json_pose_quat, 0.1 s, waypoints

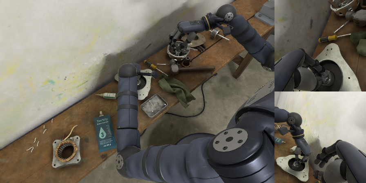R 479 -90 203, 15 48 -86, 63 62 46, 10, tips 15 34 125, 24 60 126, 7 59 126, -10 40 66, -22 39 60. L 552 76 38, 1 -1 -100, -68 73 -1, 0, tips 15 -41 124, 23 -49 125, 6 -50 124, -10 -40 66, -21 -39 59. Base. Camera 137 405 783, 41 -33 -85, -66 -75 -3
{"right": {"position": [0.479, -0.090, 0.203], "rotation": [0.016, -0.347, -0.901, -0.259], "gripper": 0.010, "thumb": [0.015, 0.034, 0.125], "index": [0.024, 0.060, 0.126], "middle": [0.007, 0.059, 0.126], "ring": [-0.010, 0.040, 0.066], "little": [-0.022, 0.039, 0.060]}, "left": {"position": [0.552, 0.076, 0.038], "rotation": [0.002, -0.366, 0.931, -0.004], "gripper": 0.000, "thumb": [0.015, -0.041, 0.124], "index": [0.023, -0.049, 0.125], "middle": [0.006, -0.050, 0.124], "ring": [-0.010, -0.040, 0.066], "little": [-0.021, -0.039, 0.059]}, "base": [0.000, 0.000, 0.000]}

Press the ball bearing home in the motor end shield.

{"right": {"position": [0.480, -0.090, 0.203], "rotation": [0.019, -0.344, -0.902, -0.261], "gripper": 0.011, "thumb": [0.015, 0.033, 0.124], "index": [0.023, 0.059, 0.126], "ring": [-0.010, 0.041, 0.066], "little": [-0.021, 0.039, 0.060]}, "left": {"position": [0.552, 0.076, 0.030], "rotation": [0.004, -0.366, 0.931, -0.005], "thumb": [0.020, -0.077, 0.104], "index": [0.019, -0.032, 0.116], "middle": [0.004, -0.034, 0.115], "ring": [-0.010, -0.040, 0.061], "little": [-0.020, -0.039, 0.056]}, "base": [0.000, 0.000, 0.001]}
